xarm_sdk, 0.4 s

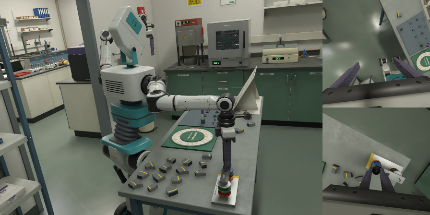R -84 -740 933, 0 0 -100, -77 -64 0, 28. L 437 243 1277, 0 0 -100, 0 -100 0, 128. Base. Camera -918 -1236 1519, 66 67 -32, 69 -72 -10
right.set_servo_cartesian([-83.6, -739.7, 932.5, -179.9, 0.2, -50.4])
right.set_gripper_position(188)
left.set_servo_cartesian([437.1, 243.0, 1276.9, 180.0, 0.0, 0.0])
left.set_gripper_position(850)
base.move(0.0, 0.0, 0.0)

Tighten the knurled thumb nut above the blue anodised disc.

right.set_servo_cartesian([-83.6, -741.9, 932.5, -180.3, -0.1, -78.4])
right.set_gripper_position(130)
left.set_servo_cartesian([437.2, 242.8, 1276.8, 180.0, 0.0, 0.0])
